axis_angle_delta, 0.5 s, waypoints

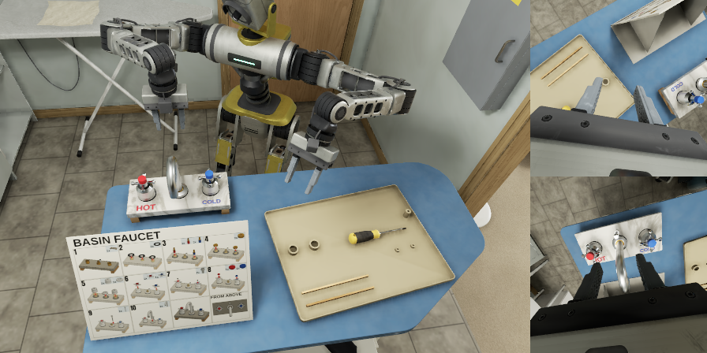R 453 -77 313, 1 -1 -100, -49 87 -1, 54. L 498 319 297, 47 -12 -88, -25 -97 0, 50. Base. Camera 1108 427 1040, -61 -20 -76, -36 93 5

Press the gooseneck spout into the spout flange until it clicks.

right position: -7.9 -2.8 2.7; gripper: 5.8
left position: 0.0 0.0 0.0
base: 0.0 0.0 0.0
